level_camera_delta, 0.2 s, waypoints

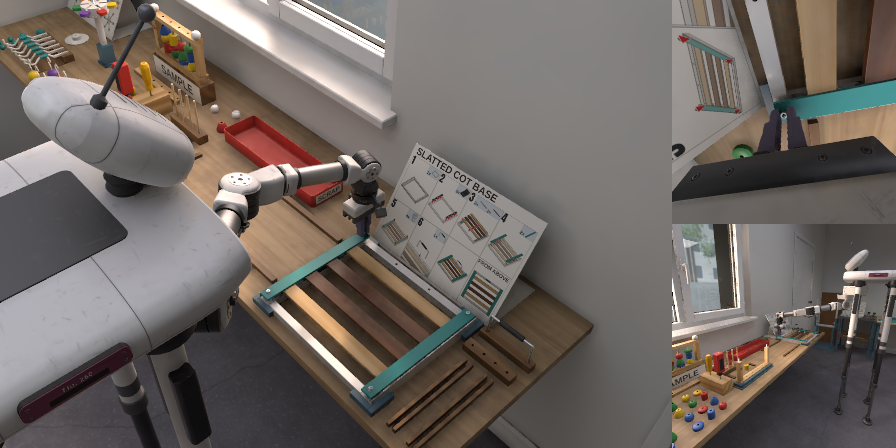R 79 1252 1325, 1 100 2, -74 2 -67, 10. Base. Camera 1310, 0 68 73, 100 0 0

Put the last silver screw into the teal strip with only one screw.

R500500500499500500512 B500500500
